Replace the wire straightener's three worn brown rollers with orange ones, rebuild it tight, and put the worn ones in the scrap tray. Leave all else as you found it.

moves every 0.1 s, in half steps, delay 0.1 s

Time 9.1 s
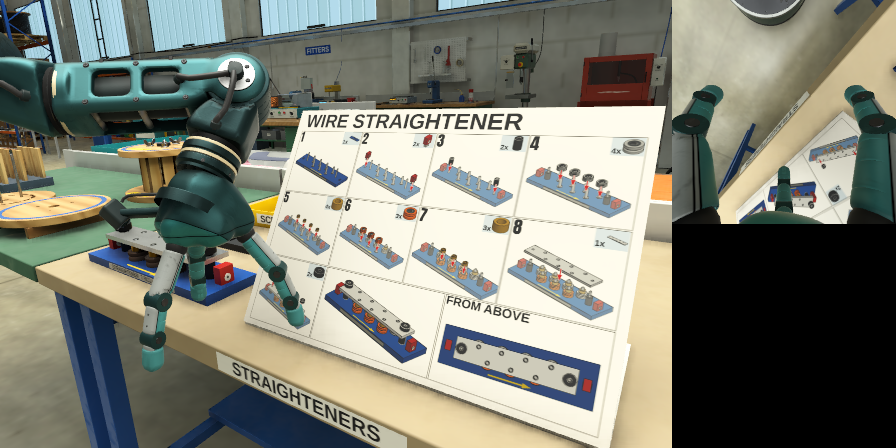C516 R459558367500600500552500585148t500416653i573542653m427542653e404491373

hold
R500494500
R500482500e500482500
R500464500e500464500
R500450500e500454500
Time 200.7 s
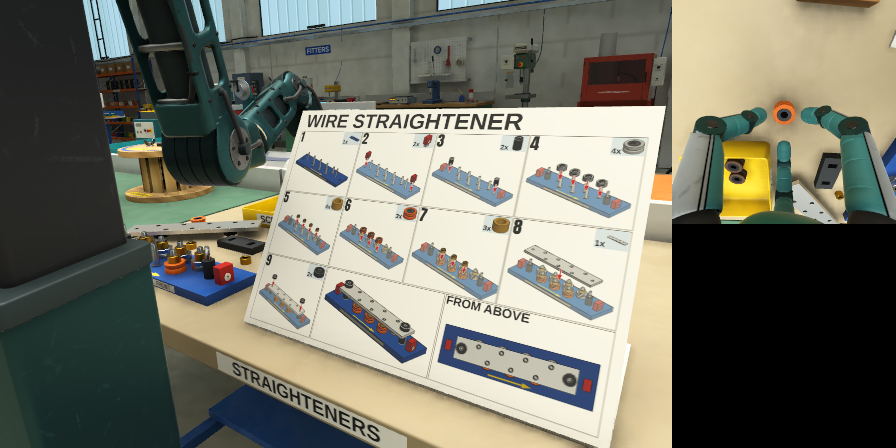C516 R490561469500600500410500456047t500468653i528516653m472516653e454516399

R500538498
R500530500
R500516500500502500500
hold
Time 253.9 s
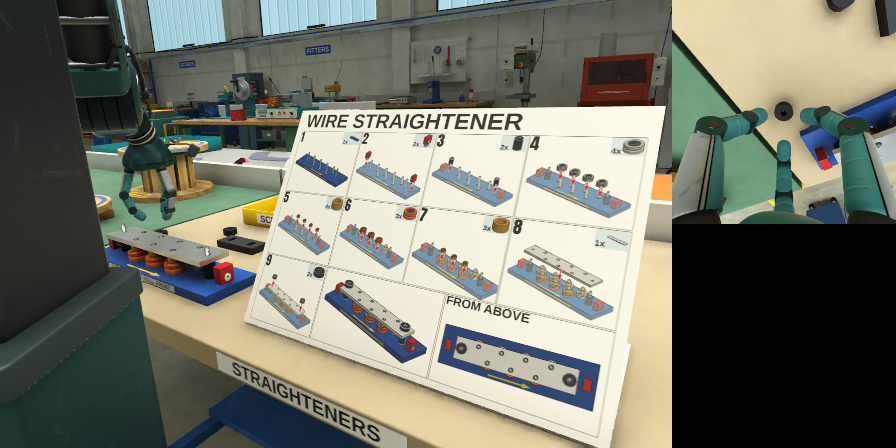C516 R400558492501600500486500401045t500469653i527515652m474515653e419499413

R500532500492500503500
R500540500492500501500
R502538500
R502528502
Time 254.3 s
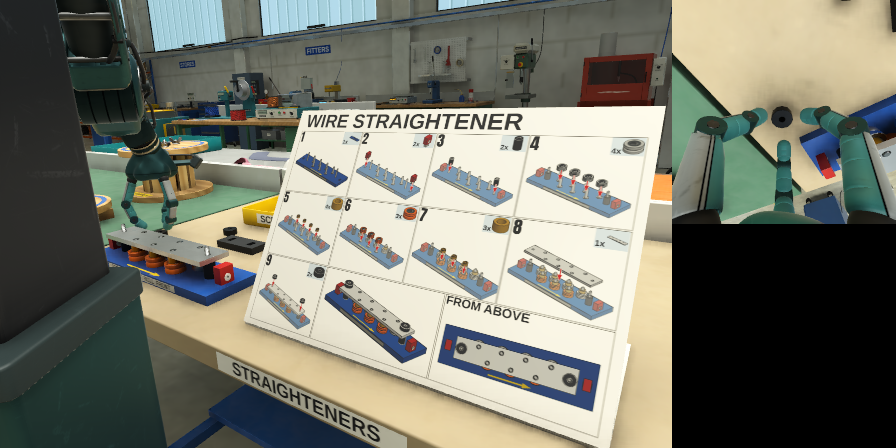C516 R400565492499600494486494401045t500469653i527515652m474515653e418496416

R500516500
hold
hold
R500500498
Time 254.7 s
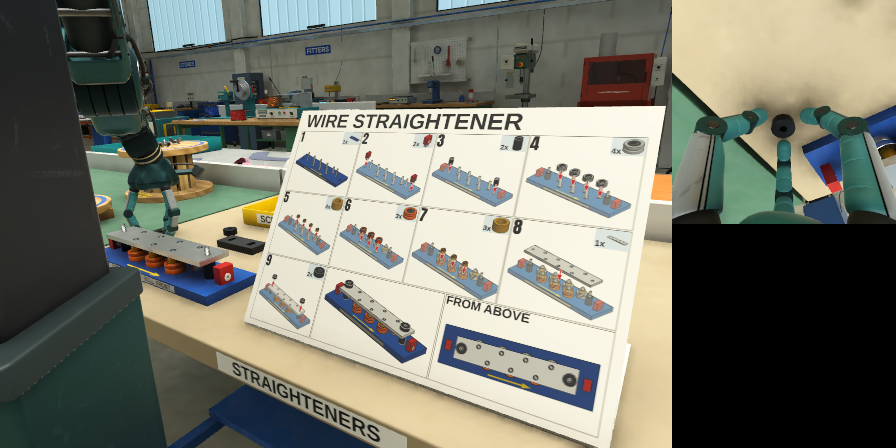C516 R400569492500600493486493401045t500469653i527515652m474515653e418494418

hold
hold
Rt500503500i498499500m503498500
Rt500505500i496497500m505497500
R500500502t500505500
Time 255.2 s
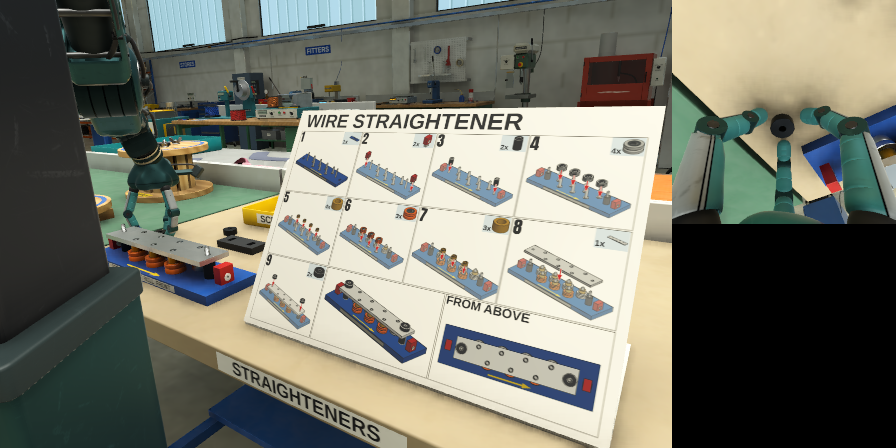C516 R400569492500600493486494401044t500469653i526515652m474515653e418494418

Rt500505500i496497500m505497500
Rt500505500i496497500m505497500
Rt500505500i496497500m505497500
Rt500505500i496497500m505497500
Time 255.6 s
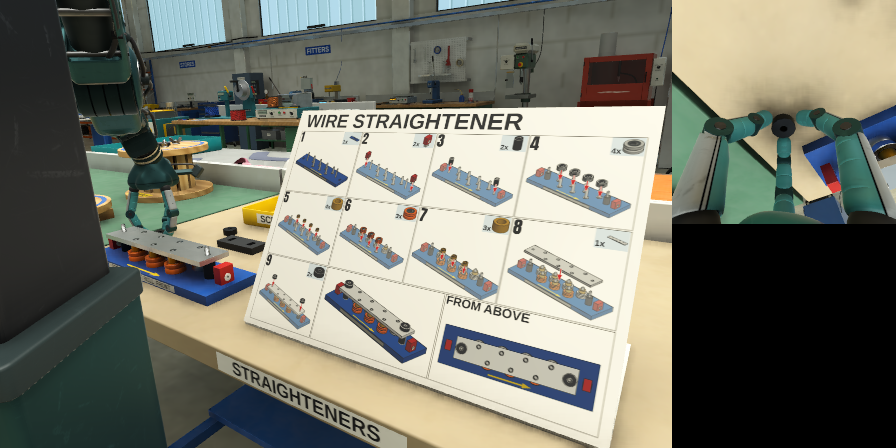C516 R400569492500600494486494401031t500476653i521512653m480512653e418494418

R502498498t500501500i495497500m500500499
R502484498t500504498i496498498m505497497
R502466498t500510495i489494494m513492493
R504438498t500513494i486492492m517490492
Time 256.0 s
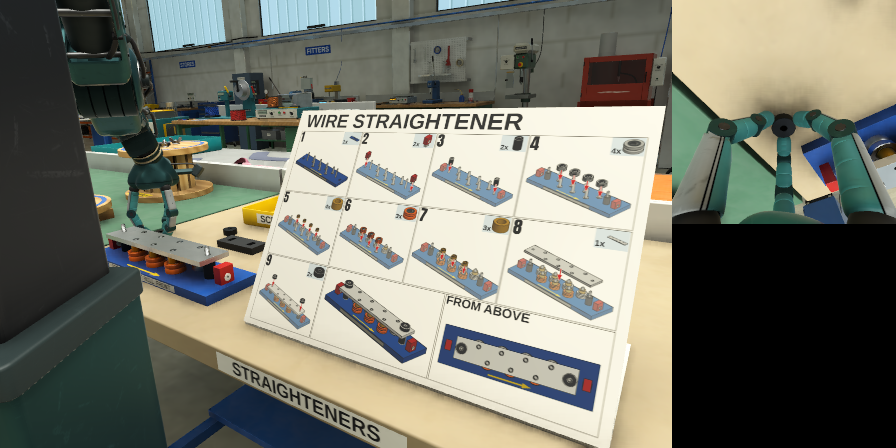C516 R400568492500600493486494401027t500478653i518511653m481511653e418495417

R513418491
R532412479500498502500t500512495i486492493m516491492
R554422468t500514494i484491491m518490491
R573444458498496500500t500516493i482489490m519489489
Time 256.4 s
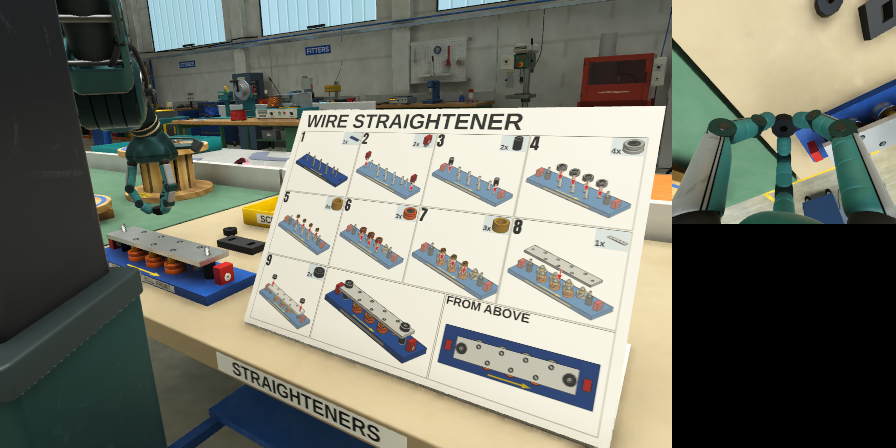C516 R403553490499600494486494401024t500479652i518510652m483510652e421499413

R586466451i481489489m520488488
R590486448498496500500
R584496449
R565500461498498500500
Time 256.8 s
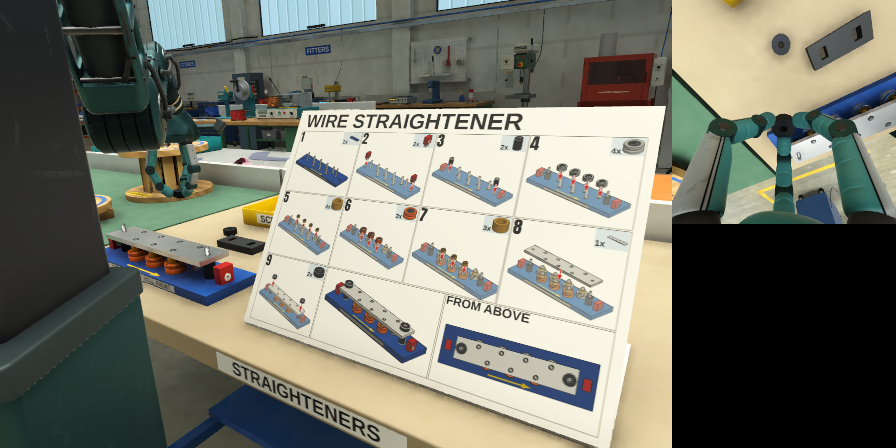C516 R419545481499600494488494401024t500480652i517510652m483510652e429506405

R543502475
R521502488t500511496i487492494m514491493
hold
Rt500511495
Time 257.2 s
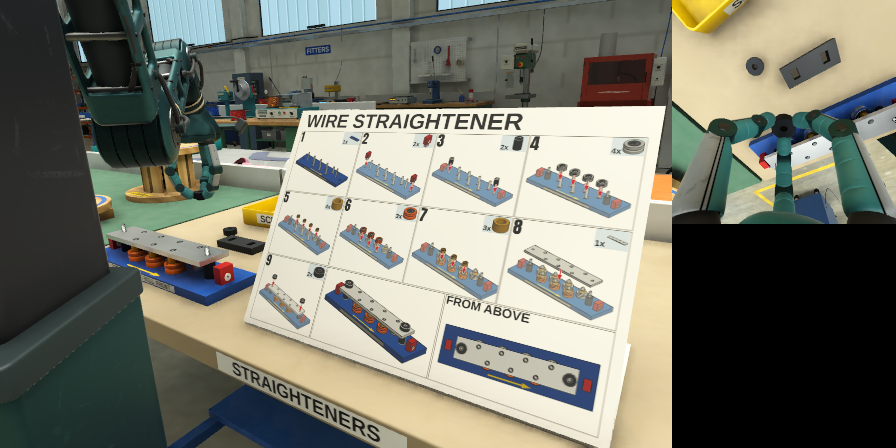C516 R429545475499600494489494401024t500479652i518510652m483510652e433509400

Rt500512495i487492493
hold
R502500500
Re500488496
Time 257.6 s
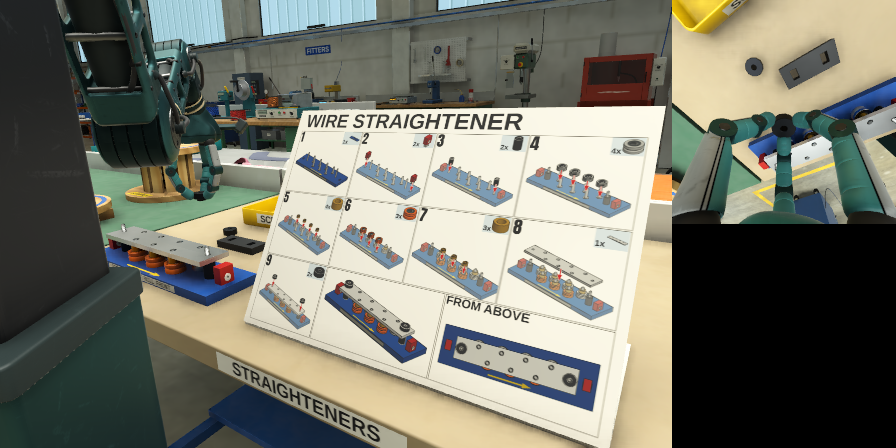C516 R429545475499600493489493401024t500479652i518510652m483510652e433509400

Re501478492
Re501470490
Re501470490
Re501466490
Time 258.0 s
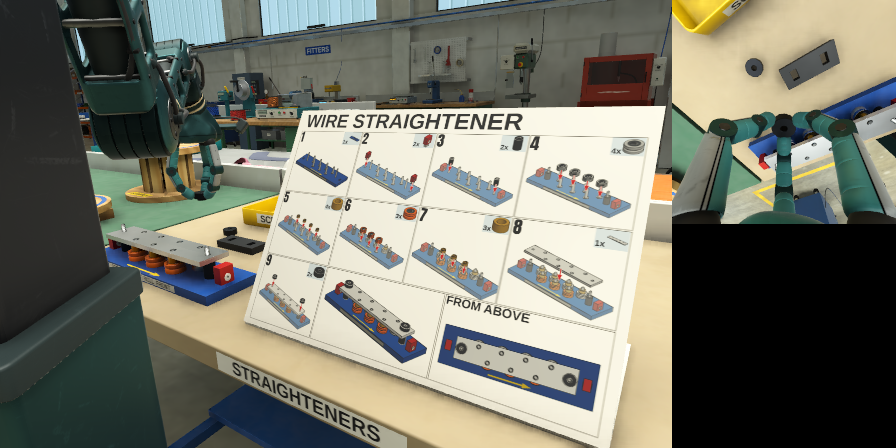C516 R429545475499600493489493401024t500479652i518510652m483510652e434506399

Re501466490
Re501468492
Re501474494
R498498500e500480496
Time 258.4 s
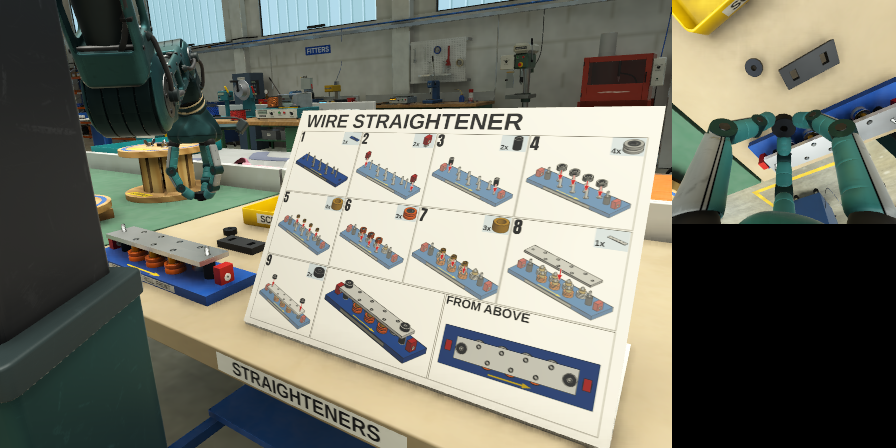C516 R429545475499600493489493401024t500479652i518510652m483510652e434499397

hold
hold
hold
hold
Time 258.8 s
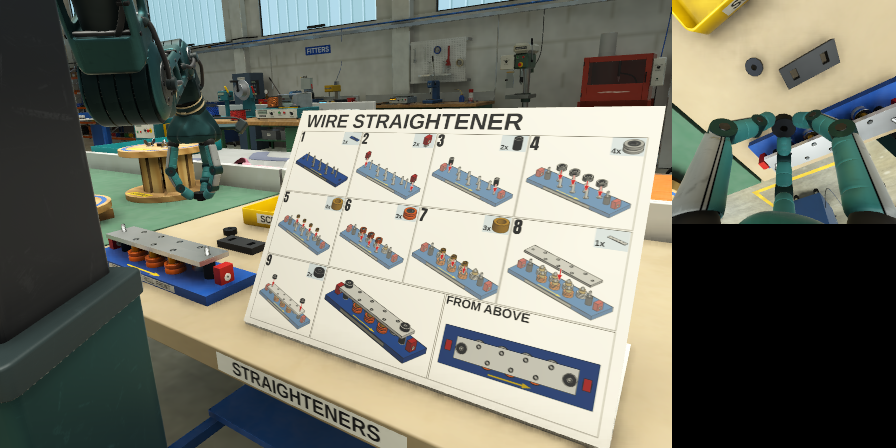C516 R429545475499600493489493401024t500479652i518510652m483510652e434496396

hold
B496500498
B485500492
B471500486
R501496492 B457501481
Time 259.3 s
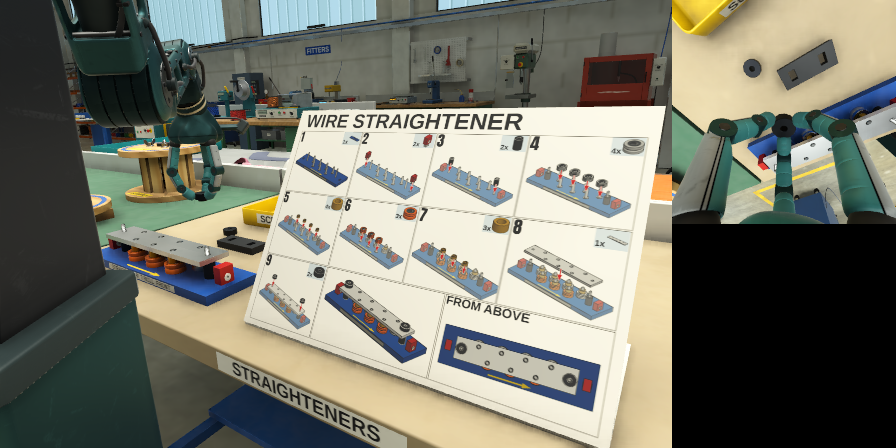C516 R430545474499600493488493401024t500479652i518510652m483510652e434496394

B446501477
R501494490 B438501472
B436501470
Rm514491493 B437501468
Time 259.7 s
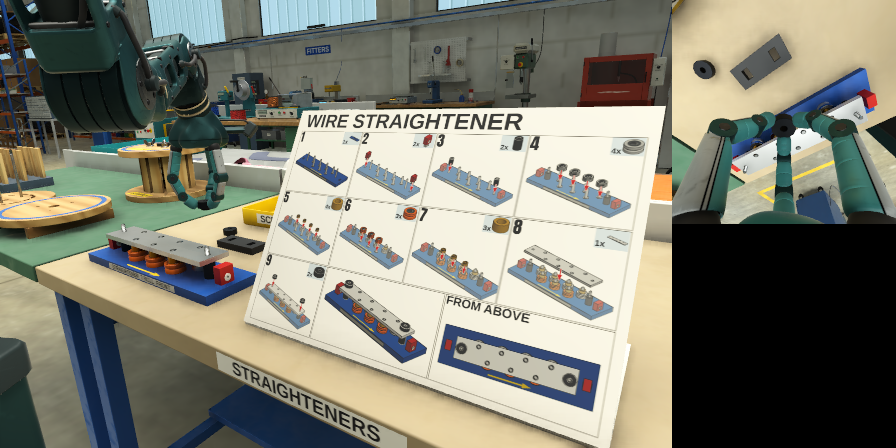C516 R436545453498600493481493402024t500479652i518510652m483510652e434496374

Rm514491493 B442501470
Rm514490493 B450501474
Rm514490492 B462501479
Rm514490492 B476500488
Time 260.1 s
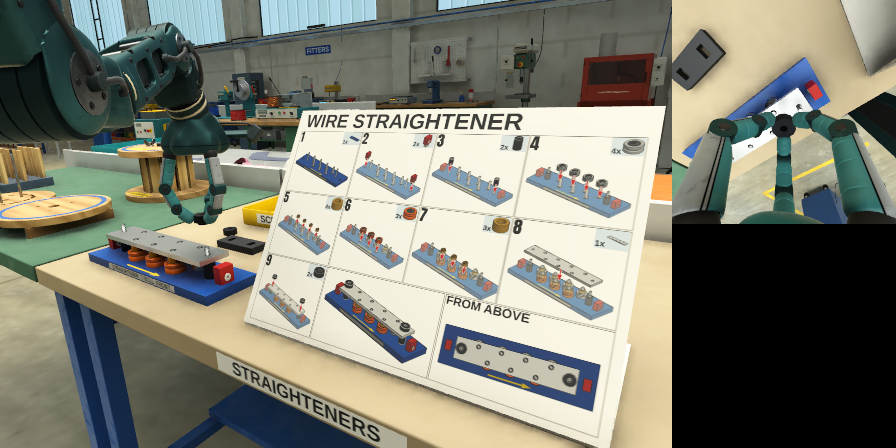C516 R441545428498600494473494404024t500479652i518510652m483510652e433496351

R499502506m514490492
Rm514490493
Rm514490493
Rm514490493
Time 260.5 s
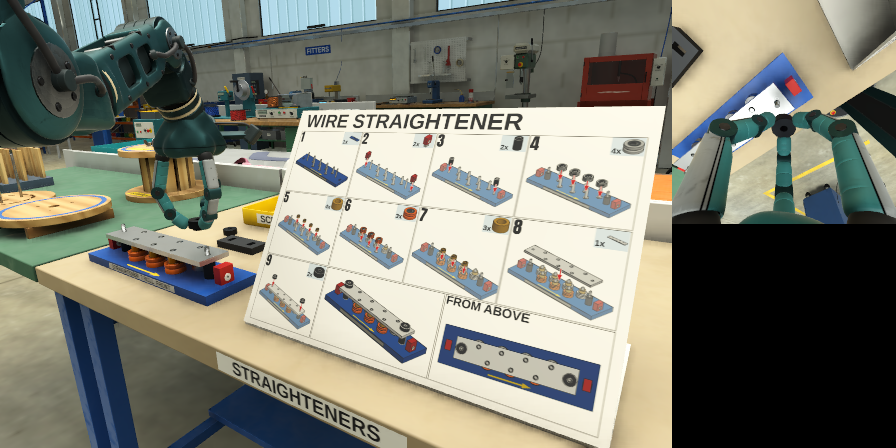C516 R441544422498600494471494404024t500479652i518510652m483510652e432496344

Rm514490492
Rm514490492
Rm514490492
Rt500512494m514490492
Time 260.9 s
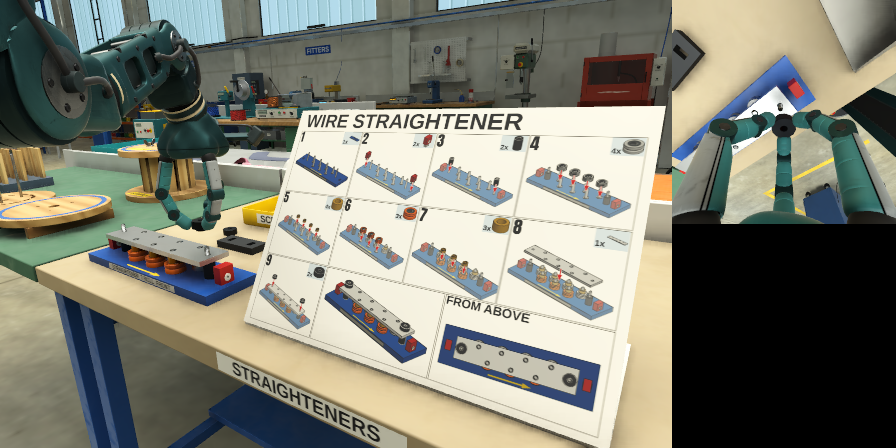C516 R442545423498600494471493405024t500479652i518510652m483510652e432496345

Rm514490492
Rm513490493
Rt500512495m513490493
R500504498m514490493
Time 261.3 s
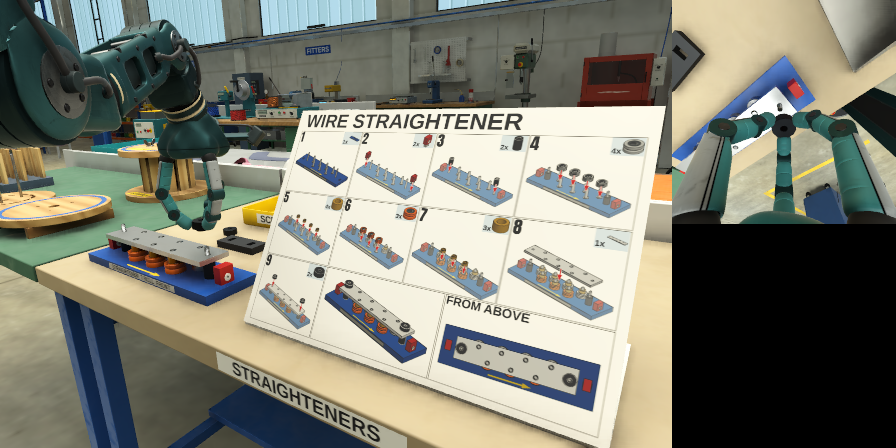C516 R442545423498600494471493405024t500479652i518510652m483510652e432496345

R500512500m514490493
R502522504500498500500m514490493
R503528508m514490493
R503526508500498500500m514490492
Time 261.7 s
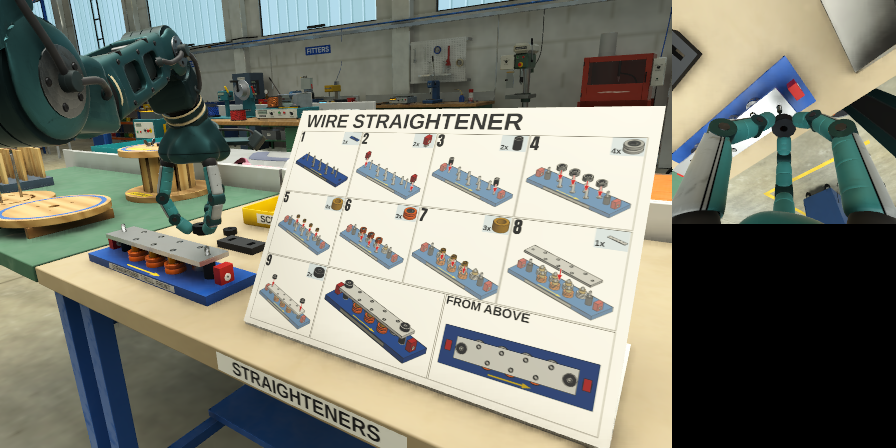C516 R442547423498600494471493404024t500479652i518510652m483510653e432496345

R502516504m514490492
R500510500m514490492
R500510498m513490493
R500514498m513490493
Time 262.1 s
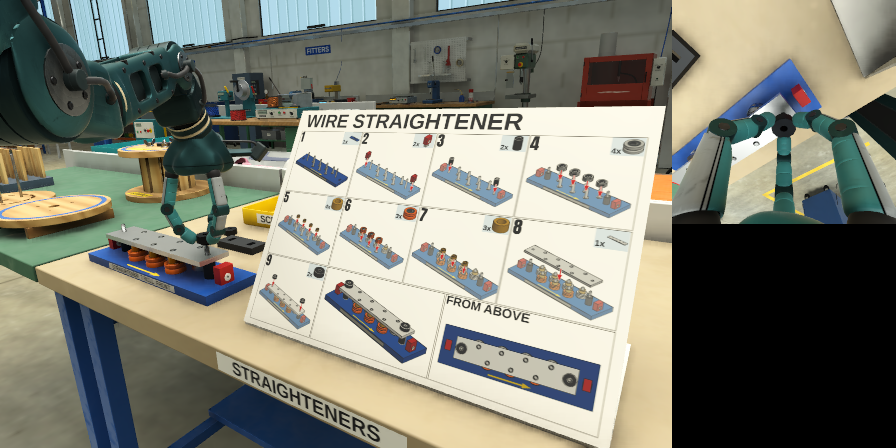C516 R442551424498600494472493404024t500479652i518510652m483510653e433496345

R500514500m513490493
R500512498m513490493
R500504500m513490493
Rm514489492
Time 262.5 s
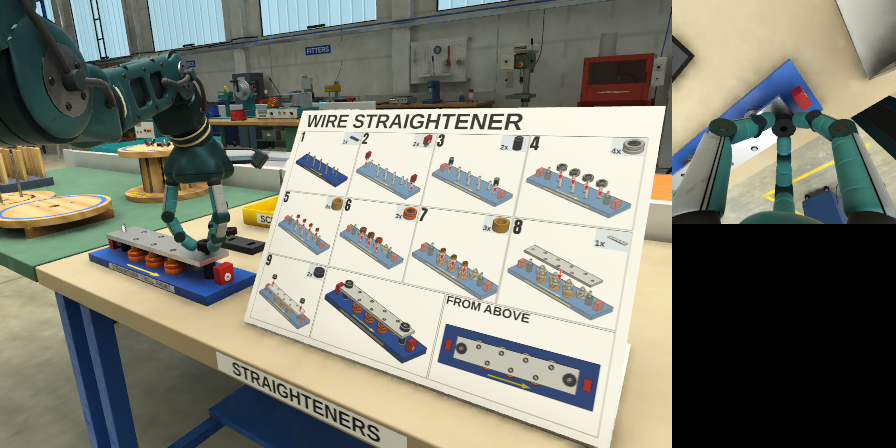C516 R442554424498600494472493404024t500479652i518510652m483510653e433496345

Rm514490492
Rm514489492
R500500500500514500500t500516492i482489489m519486488
R500500500500536500500t500517492i481489489m520486488
R500500500500568500500m520486488
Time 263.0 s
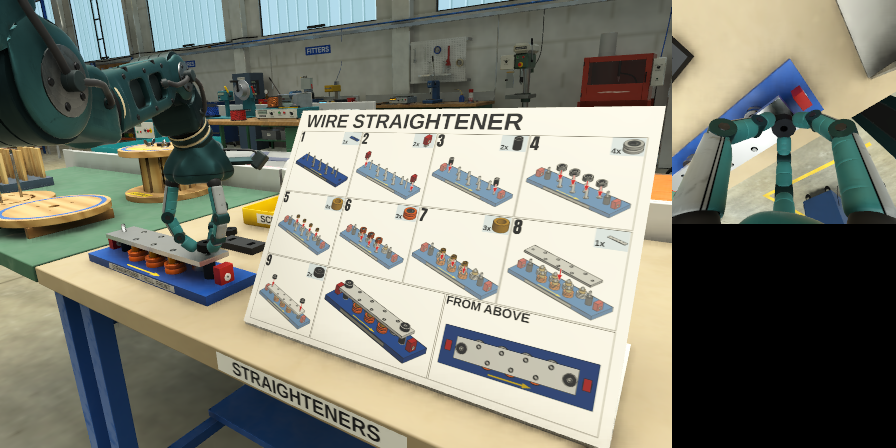C516 R442554424498600494469493405024t500479652i518510652m483510653e432496345

R500500500498598500500m520486488
R500500500498616500500i480488489m520486487
R500500502498622498500t500520490i477487486m523484484
R500500502500624498500t500522489i475485484m526483482
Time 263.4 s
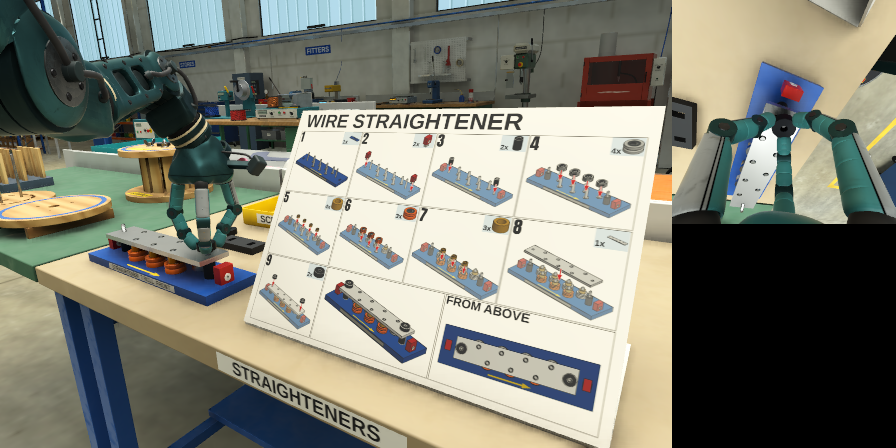C516 R442554424494600496420493440023t500480652i517510652m483510652e430494350

R500500502500622498500t500523488i473484482m527482481
R502500502500622500500m527482481
R502500502500622502500m527482481
R502498502500624502500m527482481
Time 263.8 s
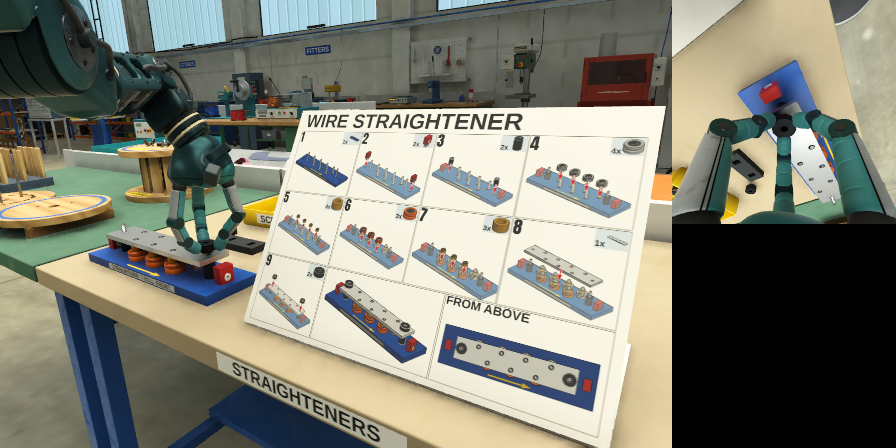C516 R443554424494600502403494522023t500480652i517510652m483510652e429486362

R502498502500622500500m527482481
R502500502500624500500m527482481
R502500502500622502500m527482481
R502498502502624502500m527482481
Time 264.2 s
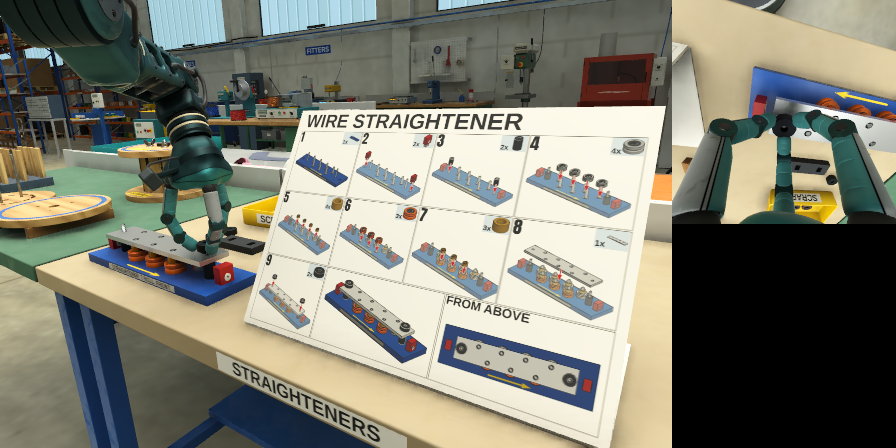C516 R443554424498600506453494588023t500480652i517510652m483510652e432474374

R504498502502624502500m527482481
R504500502502624502500m527482481
R504500502502624502500m527482481
R504500502502624502500m527482481
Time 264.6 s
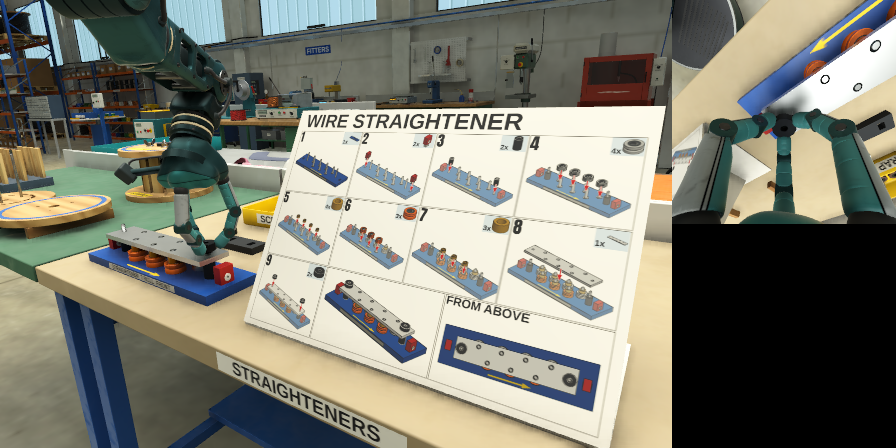C516 R443554424504600505535494593023t500480652i518510652m483510652e439470377

R504500502504624502500m527482481
R504500500504626500500m527482481
R504500500504626500500m527482481
R504500500504626500500m527482481
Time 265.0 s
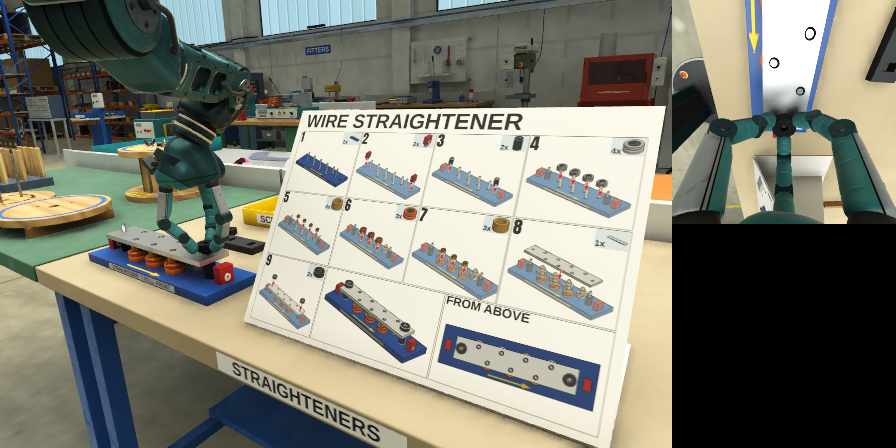C516 R442554424507600501594493534023t500480652i517510652m483510652e441481366

R504500500504624500500m527482481
R504500500504624500500m527482481
R504500498502624500500m527482481
R502500498502624500500m527482481
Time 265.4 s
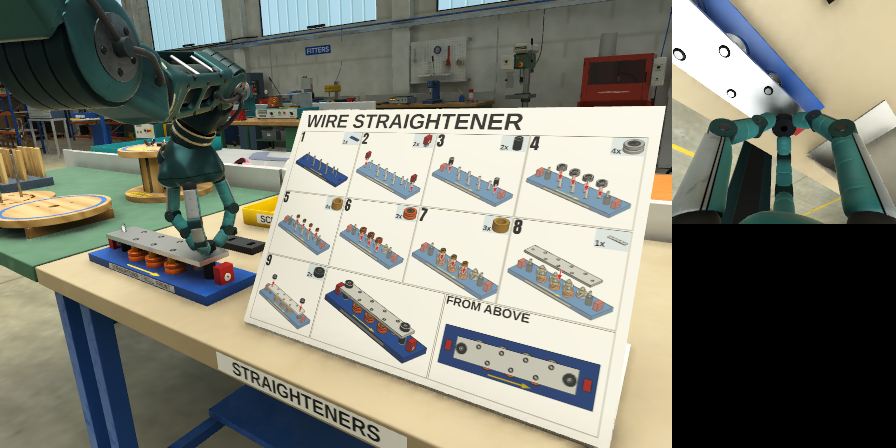C516 R442554424506600495587492450023t500480652i517510652m483510652e439491354

R502500498502622498500m527482481
R502500498504604498500m527482481
R502500498504576498500m527482481
R502500498502544498500m527482481
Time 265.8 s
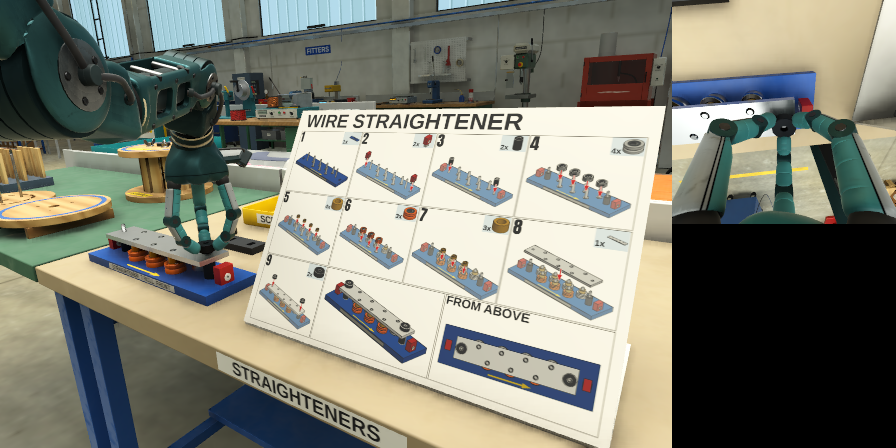C516 R442554424501600492523492403023t500480652i517510652m483510652e435496346

Rm527482481
Rm527482481
R500500498502500500500m527482481
Rm527482481
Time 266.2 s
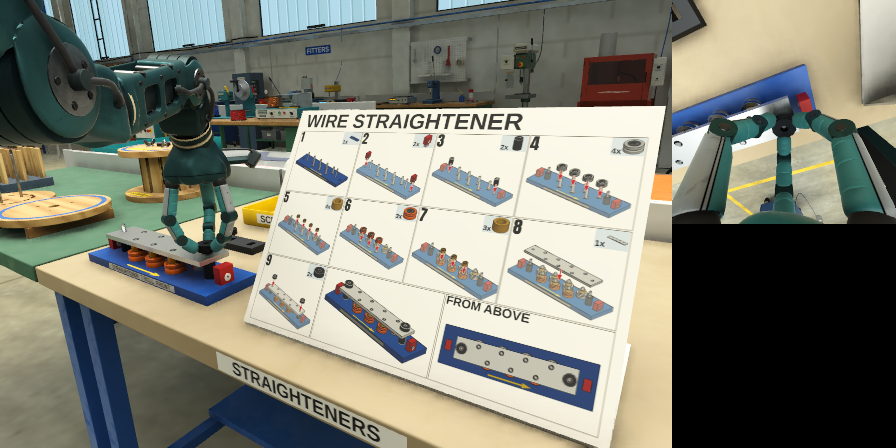C516 R442554424500600493503493400023t500480652i517510652m483510652e434496345

Rt500520489i475486484m525483483
R502500500t500509496i488493494m512492494
Rt500499500i500500501m500500501
R502498500502478500500i501500500m499500500
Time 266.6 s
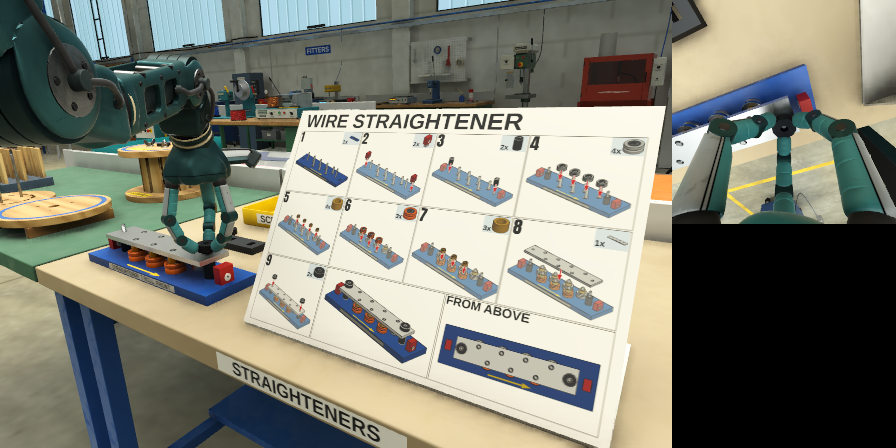C516 R442554424500600493503493400024t500480652i518510652m482510653e434496345

R502500500502448500500t500499500i501501500m499500500
R500500500500418500500t500499500i502501499m499501499
R500500500500396500500t500497499i503502499m497501499
R500500500500384500500t500495500i504502500m495503499
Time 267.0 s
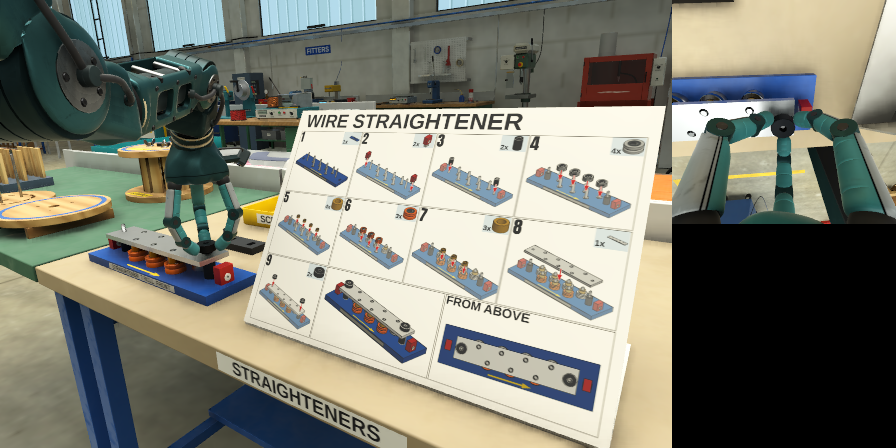C516 R443554424503600494542493410029t500477652i520511652m480511653e436495346

R500500500502380502500t500495500m496502500
R500498502500380502500t500498501i502501501
R500498502500380502500
R500498502500382500500
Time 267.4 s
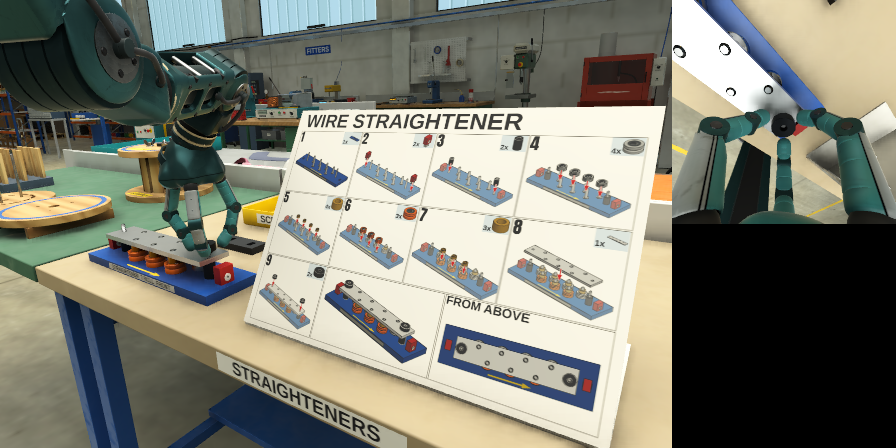C516 R443554424506600498596493471037t500472652i523513652m477513652e440490354

R500500500500382500500
R500498500500380500500
R500498500498380500500
R500498500498380500500
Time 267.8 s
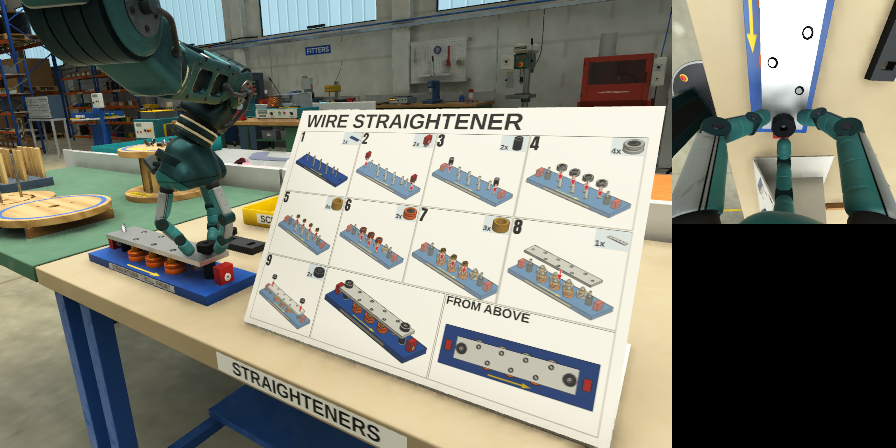C516 R443554424506600504585493552037t500473653i523513653m477514652e442480367

R500498502500382500500
R500498500500382500500
R498498500498380500500
R498500500498380500500
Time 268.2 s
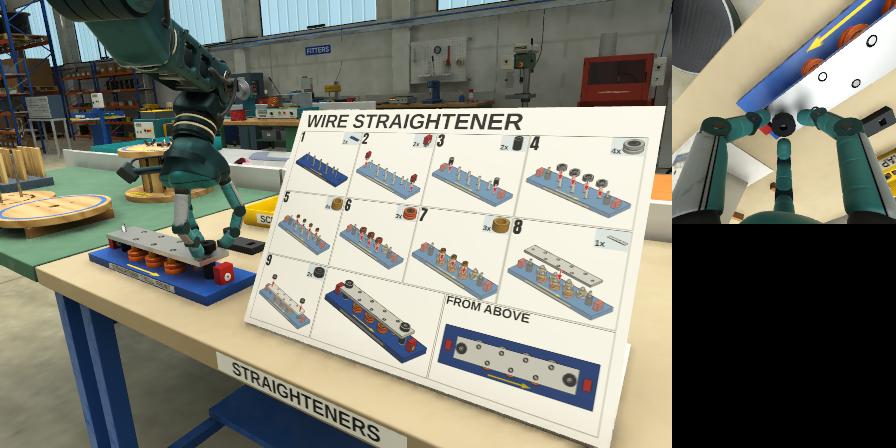C516 R443554424501600506519493598037t500473653i523513653m477514652e439470377

R500500502500380500500
R500502500500382500500
R500500500500382498500
R500500500502380498500
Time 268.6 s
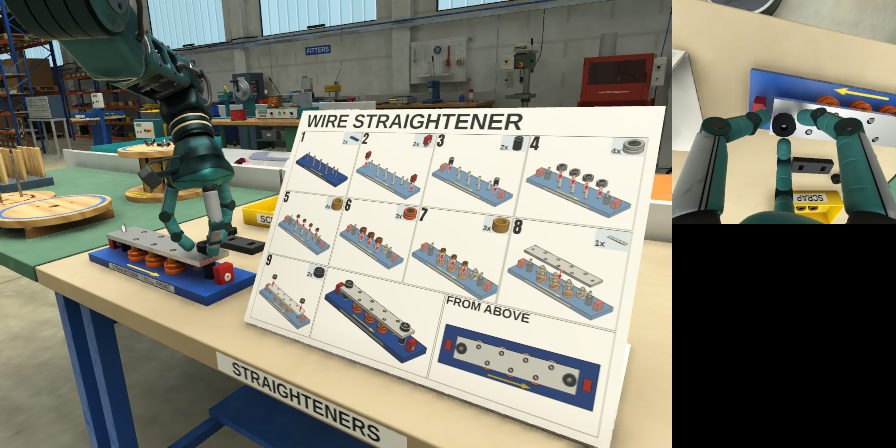C516 R443554424496600504440494579037t500473653i523513653m477514652e433474374

R500500498502380500500
R500500498500382500500
R500500500500382498500
R500502500502380498500
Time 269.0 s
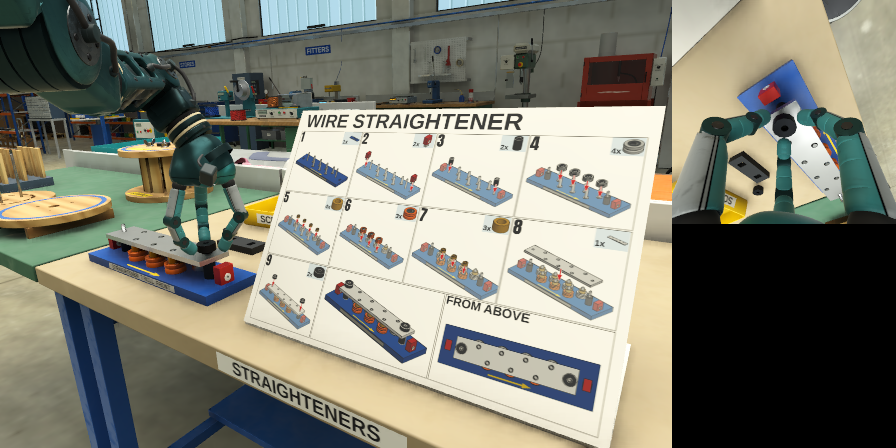C516 R443554424493600500401493508037t500473653i523513653m477514652e429486362

R500502500502380500500
R500500500500382500500
R500500500500382500500
R500500500502394500500
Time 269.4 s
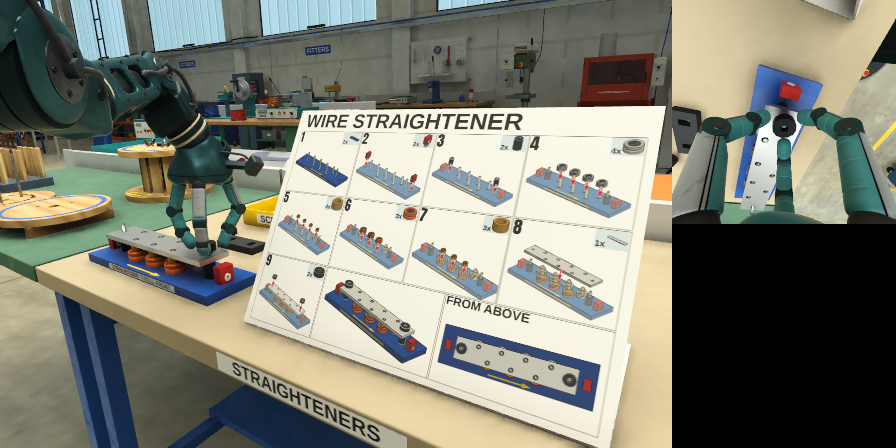C516 R443554424496600495428494431037t500473653i523513653m477514652e430494350

R500500500502412500500
R500500500502442500500
hold
R500500500500494502500
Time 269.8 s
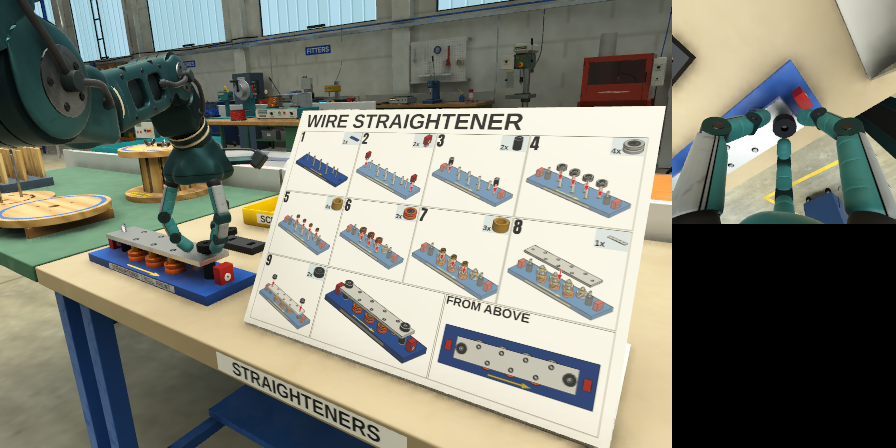C516 R443554424499600494474494404037t500473653i523513653m477514652e432496345

R500500500
hold
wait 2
Rt500505500i496498500m503498500
R500500498500502500500t500506500m504498500
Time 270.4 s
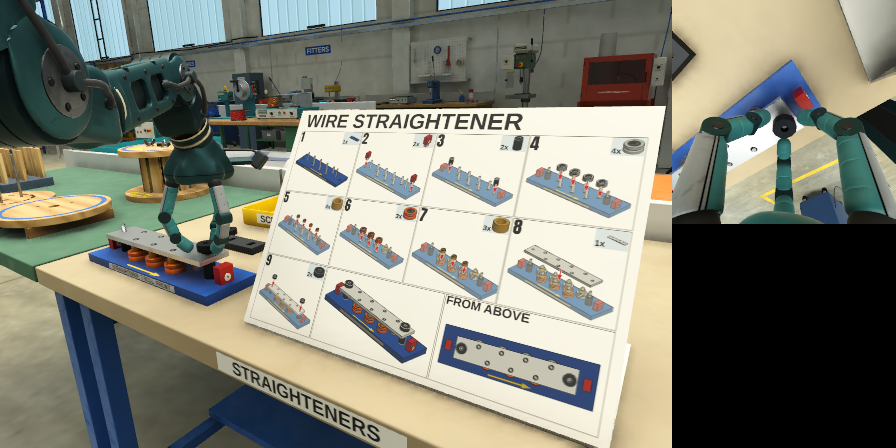C516 R443554424498600494474494404037t500473653i523513653m477514652e433496345

Rt500506500i495497500m504498500
Rt500506500i495497500m504497500
Rt500501500i495497500m504498500
R500500500500506500500t500502499i498499499m501499499
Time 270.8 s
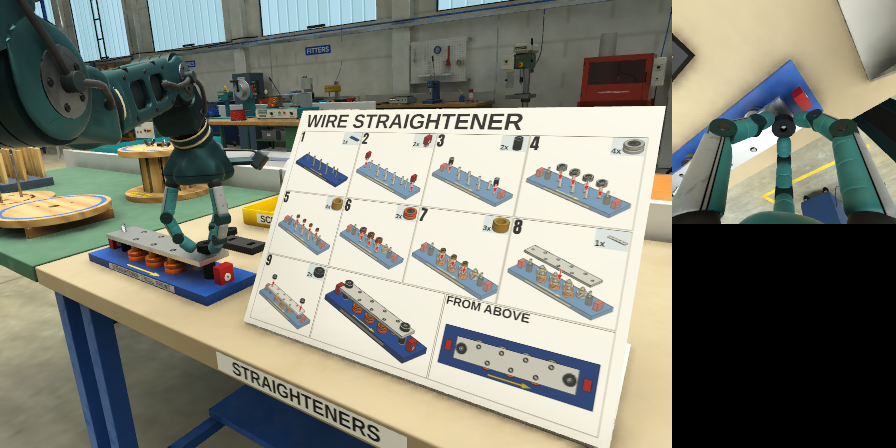C516 R443554424498600494473494404027t500479653i519511653m480511653e433496345

R500500500500530500500t500511495i488493493m512493494
R500502500500560500500t500520490i478487486m522487487
R500500500500590500500t500525486i472484480m528483481
R500500500498608500500t500524487
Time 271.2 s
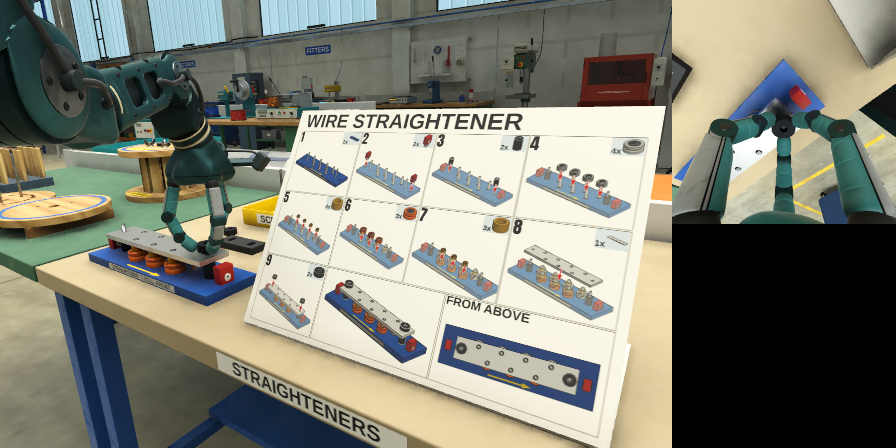C516 R443554424497600495454494411024t500480652i517510652m482510652e432496346

R500500500498618500500i473484482
R500498500500620498500
R500498500500620498500
R500498500500618500500
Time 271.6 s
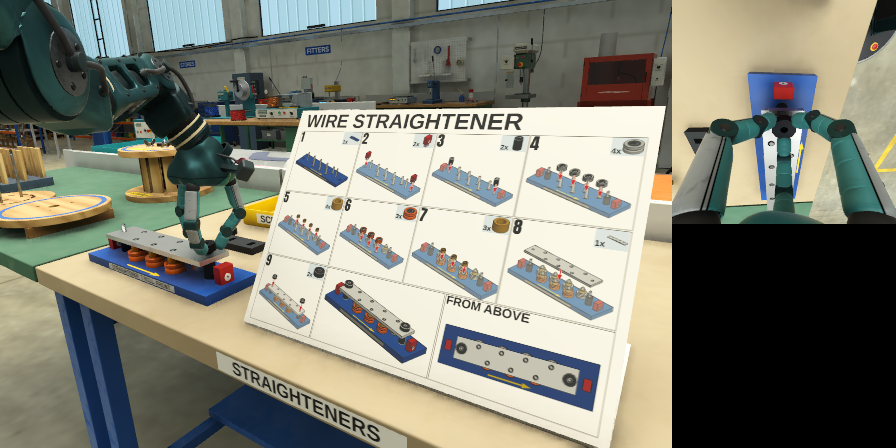C516 R443554424494600498405494470022t500481652i517510652m482510652e429492354

R500498500500618500500
R500498500500620500500
R500498502498620502500
R500498502500620502500
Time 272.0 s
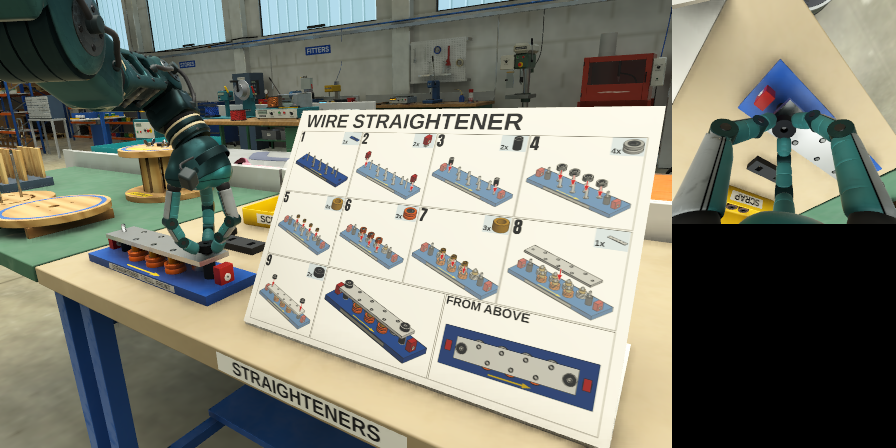C516 R443555424495600504414494550022t500481652i517510652m482510652e430483366

R500498502500620502500
R500500502500620502500
R502498502500620502500
R502498502502620502500
